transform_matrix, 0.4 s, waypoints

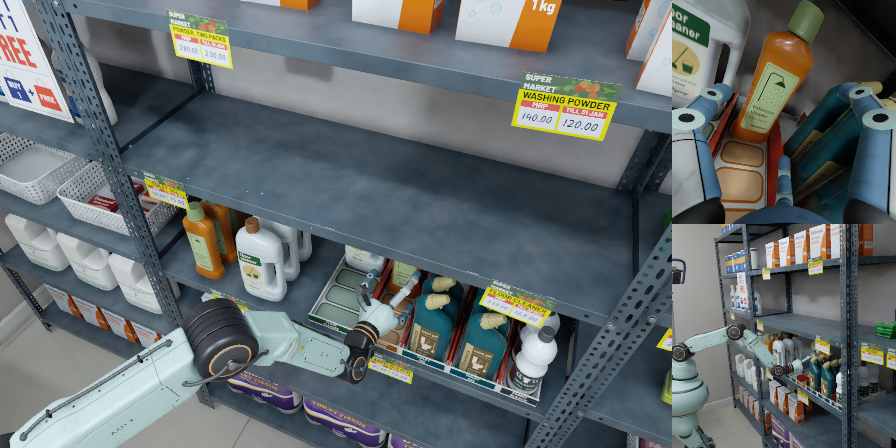R 718 -380 139, 99 -14 0, -14 -99 -2, 130, tips 0 -71 147, 63 37 147, -64 37 147. Base. Camera -35 -556 1071, 66 30 -69, 42 -91 0
matrix: -0.006 -0.137 0.991 0.718 -0.024 -0.990 -0.137 -0.380 1.000 -0.025 0.003 0.139; gripper: 0.130; thumb: 0.000 -0.071 0.147; index: 0.063 0.037 0.147; middle: -0.064 0.037 0.147
base: 0.000 0.000 0.000

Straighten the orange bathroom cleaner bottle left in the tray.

matrix: -0.006 -0.137 0.991 0.735 -0.024 -0.990 -0.137 -0.381 1.000 -0.025 0.002 0.139; gripper: 0.129; thumb: 0.000 -0.073 0.147; index: 0.063 0.036 0.146; middle: -0.063 0.037 0.146
